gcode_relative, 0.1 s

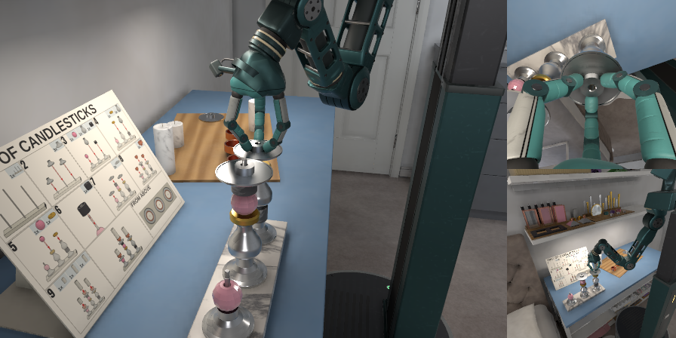R 274 350 986, 0 0 -100, -77 -64 0, 25, tips 0 -21 152, 19 11 152, -17 10 152. Base. Camera 112 1040 1285, 21 -87 -45, -97 -24 1

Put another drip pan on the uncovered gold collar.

G91 G1 X0.0 Y0.2 Z-2.2 A0.0 B0.0 C0.0 S10.5
